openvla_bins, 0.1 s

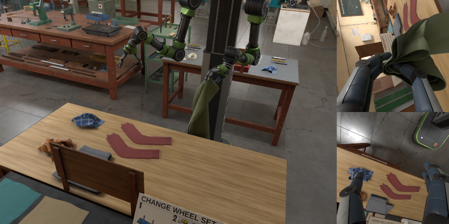R -257 -319 1799, -3 85 53, 99 -3 11, 126, tips 0 -75 146, 12 74 146, -12 74 147. L 247 -191 1589, -78 54 -31, 35 79 50, 0, tips 0 3 144, 12 -11 147, -12 -10 148. Base. Camera 1832, 3 -85 -53

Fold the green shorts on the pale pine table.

128 128 128 128 128 128 255 128 128 128 128 128 128 128 128 128 131 132 130 135 117 128 0 128 128 128 128 128 128 128 128 128 128 128 128
